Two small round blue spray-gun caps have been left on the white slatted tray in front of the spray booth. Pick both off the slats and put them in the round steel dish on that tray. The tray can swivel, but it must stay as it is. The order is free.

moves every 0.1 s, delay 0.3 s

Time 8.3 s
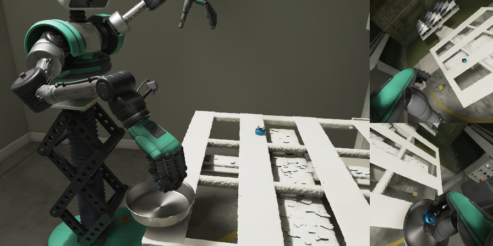C522 R490591391500600500587500450027t515527624i521569625m504569625r488564622l472566610e402559450 L512525546501600499402501517096t515512623i521394624m504394625r487393622l472396602e466501631

R500519501
R500513500
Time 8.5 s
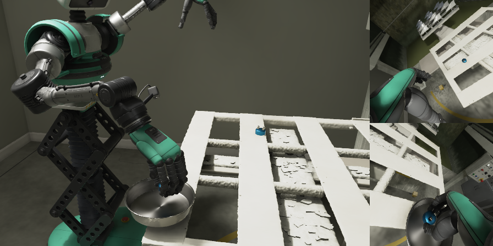C522 R490595392500600500587500450027t515527624i521569625m504569625r488564622l472566610e401560450 L511525546501600499402501517096t515512623i521394624m504394625r487393622l472396602e466501631

R500507501
hold
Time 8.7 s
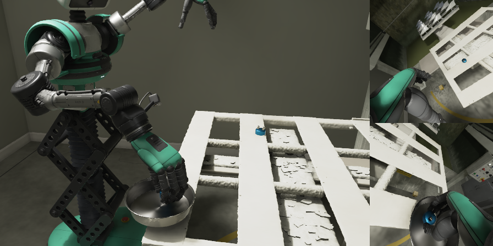C522 R490600392500600500587501450027t515527624i521569625m504569625r488564622l472566610e401562450 L512525546501600499402501517096t515512623i521394624m504394625r487393622l472396602e466501631

hold
hold
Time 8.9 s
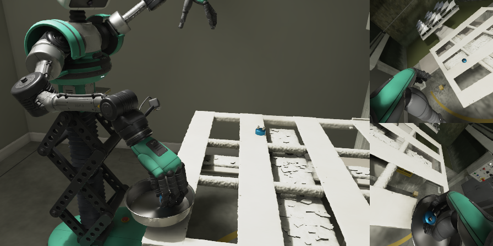C522 R491602392500600500587500450027t515527624i521569625m504568625r488564622l472566610e401562450 L511525546501600499402501517096t515512623i521394624m504394625r487393622l472396602e466501631

R500503500t501511498i500493499m500495498
Rt500504499i500498499m500498499
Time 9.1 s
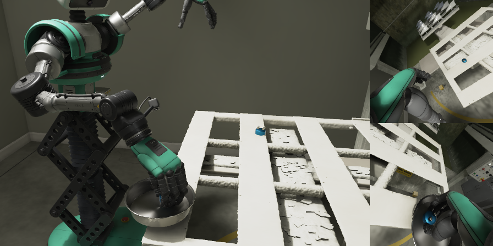C522 R490602392501600500586499450027t515527624i521569625m504569625r488564622l472566610e400563450 L511525547501600499402501517096t515512623i521394624m504394625r487393622l472396602e466501631

R500502500t500499500i500501500m500501500r500501500l500501500
R500500501500500501500t500499500i500502500m500502500r500502500l500502500
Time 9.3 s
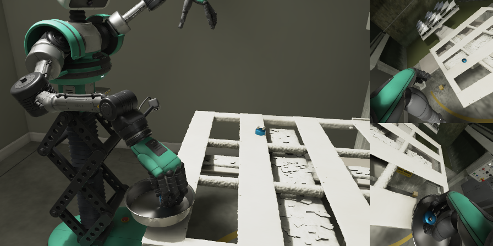C522 R490602392501600500586499450027t515527624i521569625m504569625r488564622l472566610e400563450 L511525547501600499402501517096t515512623i521394624m504394625r487393622l472396602e466501631

R500493501t500498500i500502500m500502500r500503500l500503500
R501483501t500498500i500503500m500503500r500503500l500503500
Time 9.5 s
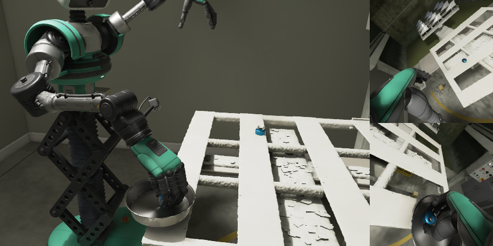C522 R490602392500600500587500450028t515526624i521569625m504569625r488564622l472566610e400563450 L511525547501600499402501517096t515512623i521394624m504394625r487393622l472396602e466501631

R504469505499498500500t500494500i500506500m500505500r500507500l500507500
R508461512498495500500t500488500i500511500m500511500r500516500l501513499e504489498
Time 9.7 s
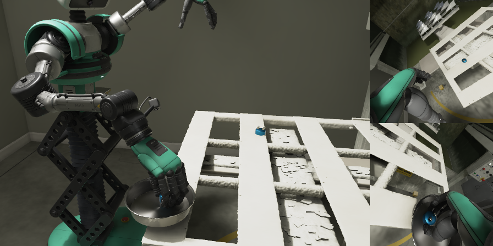C522 R490601393500600500587500450031t515525624i521571625m504570625r488566622l472568610e400562450 L512525546501600499402501517096t515512623i521394624m504394625r487393622l472396602e466501631

R517463524497491500500t500487500i500512500m500512500r500516500l501515500e506490499
R526471535496489500500i500508500r500512500l501510500
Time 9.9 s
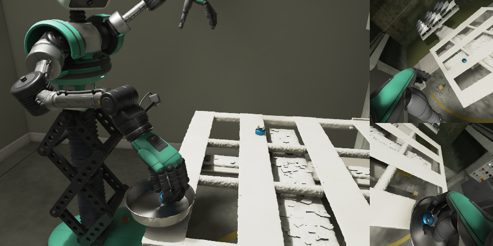C522 R491596393500600500587500450035t515523624i521573625m504573625r488568622l472570610e401561450 L512525546501600499402501517096t515512623i521394624m504394625r487393622l472396602e466501631

R533482544495488499500t500495500
R534489547495488499500l500502500
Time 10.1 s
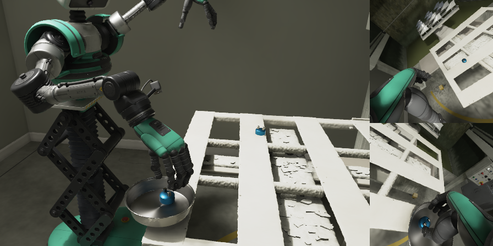C522 R493590395500600498589499454047t515517624i522579625m504578625r488577622l473578609e401560450 L511525546501600499402501517096t515512623i521394624m504394625r487393622l472396602e466501631

R535495547496488500500
R535497547496488500500
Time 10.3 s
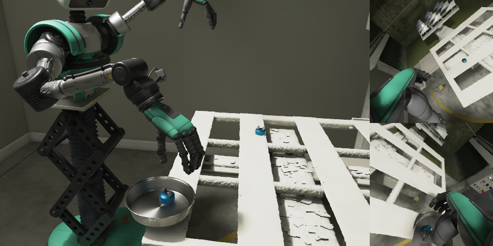C522 R500584405500600494593497463059t515510624i522584625m504584625r488584622l473585610e404559450 L511525546501600499402501517096t515512623i521394624m504394625r487393622l472396602e466501631

R535499547496488500500
R534500548495488499500
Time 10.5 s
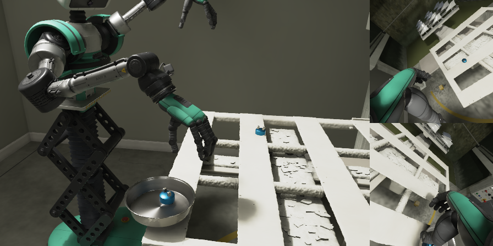C522 R505583412501600492595496469060t515509624i522584625m504584625r488585622l473586610e406560451 L512525546501600499402501517096t515512623i521394624m504394625r487393622l472396602e466501631

R534500548495488499500
R534501548495488499500
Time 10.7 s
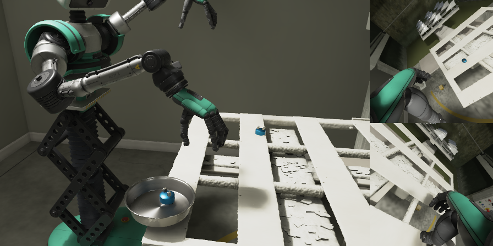C522 R514583424502599488598496479060t515509624i522584625m504584625r488585622l473587610e413562454 L511525546501600499402501517096t515512623i521394624m504394625r487393622l472396602e466501631

R534500547495488499500
R534501547495488499500
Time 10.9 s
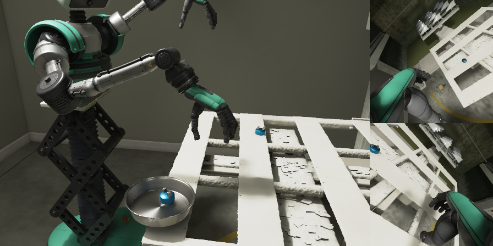C522 R521583433503599485599495487060t515509624i522584625m504584625r488585622l473587610e417563456 L512525546501600499402501517096t515512623i521394624m504394625r487393622l472396602e466501631

R534500547496488500500
R534500548496488500500
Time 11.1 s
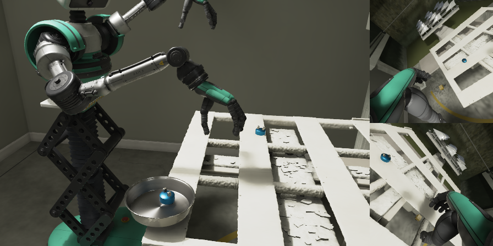C522 R528583442505598482600494496060t515509624i522584625m504584625r488585622l473587610e423564459 L512525546501600499402501517096t515512623i521394624m504394625r487393622l472396602e466501631

R534500547495488499500
R534502548495488499500
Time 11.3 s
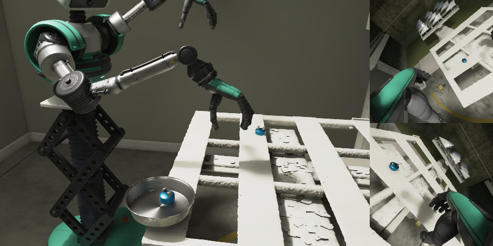C522 R535584452507598480600494504060t515509624i522584625m504584625r488585622l473587610e429564463 L512525546501600499402501517096t515512623i521394624m504394625r487393622l472396602e466501631

R533502547495488499500
R533503547495488499500
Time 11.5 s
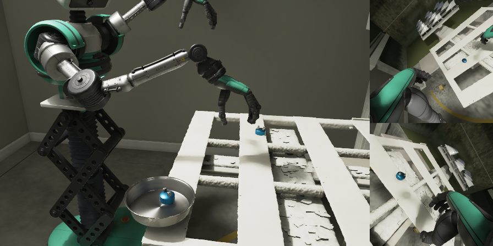C522 R542584461509597477599494512060t515509624i522584625m504584625r488585622l473587610e435564468 L512525546501600499402501517096t515512623i521394624m504394625r487393622l472396602e466501631

R532506546495488499500
R531509544495488499500
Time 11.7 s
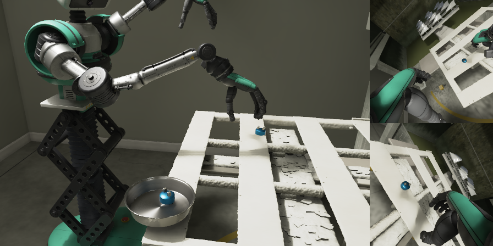C522 R549584470511596475598494521060t515509624i522584625m504584625r488585622l473587610e441563474 L512525546501600499402501517096t515512623i521394624m504394625r487393622l472396602e466501631

R525515535496489499500
R517520525496490499500
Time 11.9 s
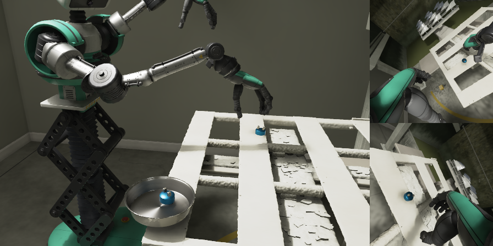C522 R555586479513595473596495529060t515509624i522584625m504584625r488585622l473587610e446561480 L512525546501600499402501517096t515512623i521394624m504394625r487393622l472396602e466501631

R508521512
R503517504
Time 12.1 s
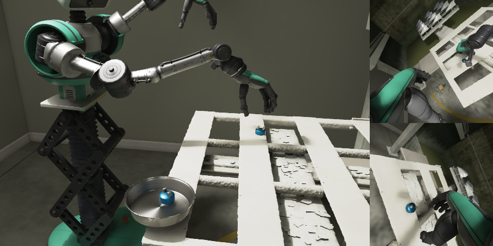C522 R561588487516594471593496537060t515509624i522584625m504584625r488585622l473587610e450559487 L512525547501600499402501517096t515512623i521394624m504394625r487393622l472396602e466501631

R500509499
R499504500500499500500
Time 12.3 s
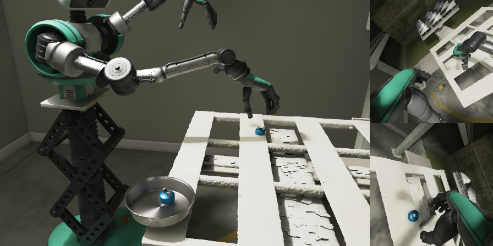C522 R563592490517594470591496541060t515509624i522584625m504584625r488585622l473587610e451560489 L512525547501600499402501517096t515512623i521394624m504394625r487393622l472396602e466501631

hold
hold
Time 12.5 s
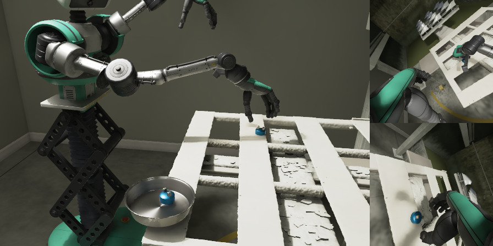C522 R563595490518594470591496541060t515509624i522584625m504584625r488585622l473587610e452561490 L512525546501600499402501517096t515512623i521394624m504394625r487393622l472396602e466501631

R500499500
R501503499t500506500i499494500m500495500r500495500l500497500
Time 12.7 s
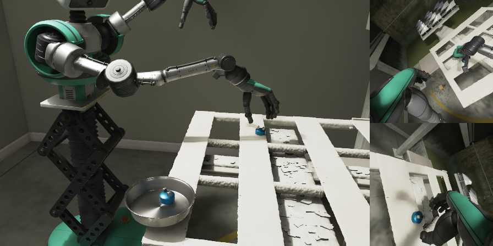C522 R563595490518594470591496542060t515509624i522584625m504584625r488585622l473587610e451561490 L512525546501600499402501517096t515512623i521394624m504394625r487393622l472396602e466501631

R503510499
R504517499r500495500l500497499
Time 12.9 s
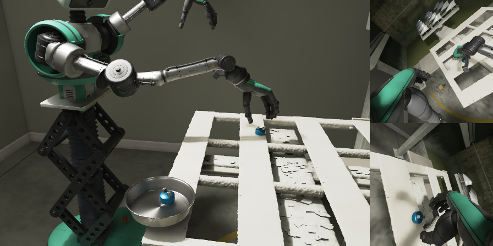C522 R563595490518594470591496542060t515509624i522584625m504584625r488585622l473587610e451561490 L512525547501600499402501517096t515512623i521394624m504394625r487393622l472396602e466501631

R503521500t500502500i500499500m500500501r500497500l500496499
R501520500t500507499i500497500m500499500
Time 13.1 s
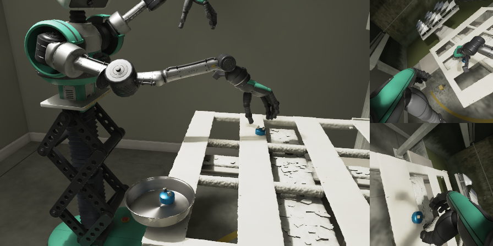C522 R564596490518594470591496542055t515512624i521581625m504582625r488583622l473585610e452561490 L512525546501600499402501517096t515512623i521394624m504394625r487393622l472396602e466501631

R500516500t500501500i500499500m500500501
R500509500t500507500i500496500m500497500
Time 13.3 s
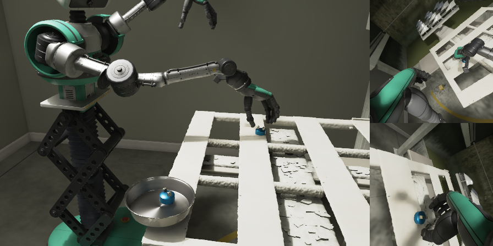C522 R565601490518594470591496542049t515515624i521578625m504580625r488579622l473582609e452562492 L512525546501600499402501517096t515512623i521394624m504394625r487393622l472396602e466501631

Rt500497500i500501500m500498500
Rt500498500
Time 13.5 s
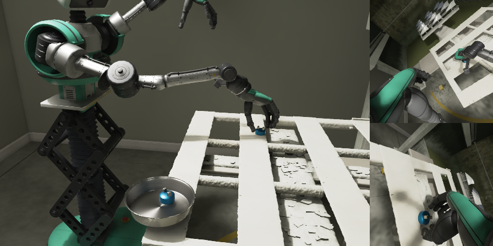C522 R565604490518594470591496542045t515518624i521577625m504580625r488579622l473580609e452563493 L512525546501600499402501517096t515512623i521394624m504394625r487393622l472396602e466501631

hold
hold
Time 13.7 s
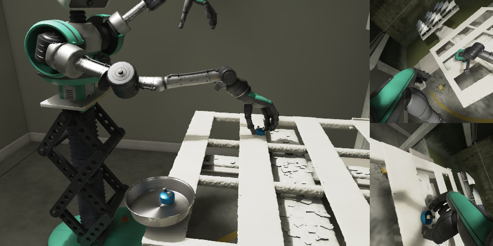C522 R565605490518594470591496542043t515519624i521576625m504579626r488579622l473580609e452564493 L512525546501600499402501517096t515512623i521394624m504394625r487393622l472396602e466501631

Rt500502500i500498500m500497500r500497500l500496500
Rt500508500i500492500m500492500r500491500l500490500
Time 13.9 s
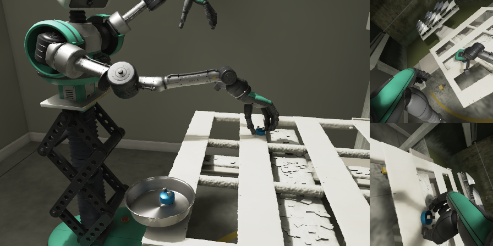C522 R565605490518594470591496542046t515517624i521578625m504578625r488579622l473580609e452564493 L512525546501600499402501517096t515512623i521394624m504394625r487393622l472396602e466501631

Rt500511500i500489500m500488500r500488500l500489500
Rt500501500i500498500m500499500r500495500l500496500
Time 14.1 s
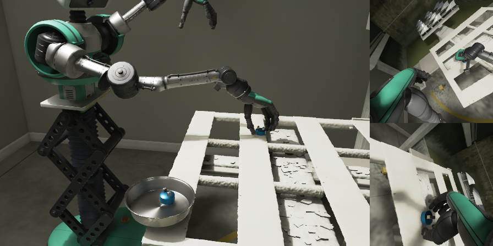C522 R565605490518594470591496542046t515517624i521578625m504577625r488578622l473579609e452564493 L512525546501600499402501517096t515512623i521394624m504394625r487393622l472396602e466501631

Rt500505500i500499500m500499500r500496500l500497500
Rt501510498i500496499m500499499
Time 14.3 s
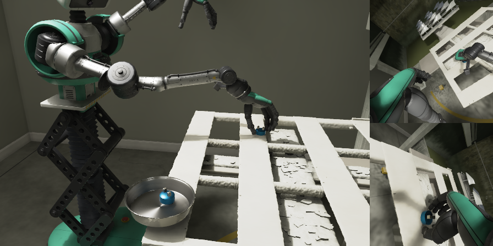C522 R565605490518594470591496542038t515521624i521573625m504573625r488573622l473573609e452564493 L512525546501600499402501517096t515512623i521394624m504394625r487393622l472396602e466501631

Rt502518496i500491498m500494498r500497500
Rl500498500
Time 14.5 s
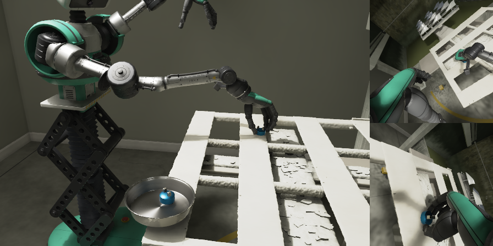C522 R565605490518594470591496542034t515523624i521571625m504571625r488569622l473570609e452564493 L512525546501600499402501517096t515512623i521394624m504394625r487393622l472396602e466501631

Ri500489498m500496499r500497500l500498500
Rl500498500
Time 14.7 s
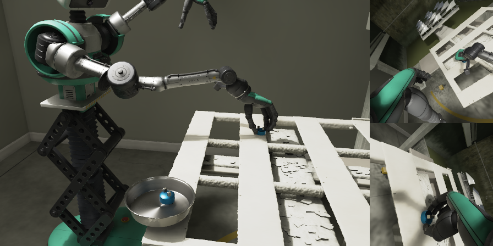C522 R565605490518594470591496542028t515527624i521571625m504569625r488567622l473569609e452564493 L512525546501600499402501517096t515512623i521394624m504394625r487393622l472396602e466501631

Ri499488498
Rt501514497l500498500
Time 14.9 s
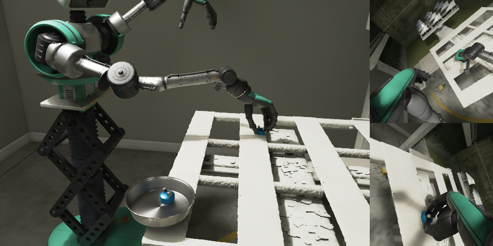C522 R565605490518594470591496542026t515528624i521571625m504567624r488566622l473568609e452564493 L512525546501600499402501517096t515512623i521394624m504394625r487393622l472396602e466501631

R499496500
R499488500
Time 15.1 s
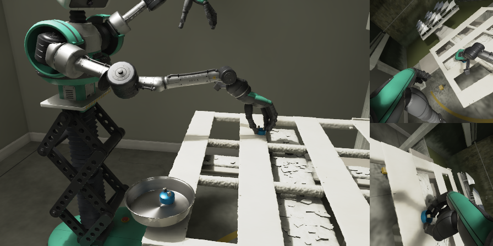C522 R565605490518594470591496542026t515528624i521571625m504566624r488564622l473567609e452564493 L512525546501600499402501517096t515512623i521394624m504394625r487393622l472396602e466501631

R499475498e500489493
R497462496500501500500
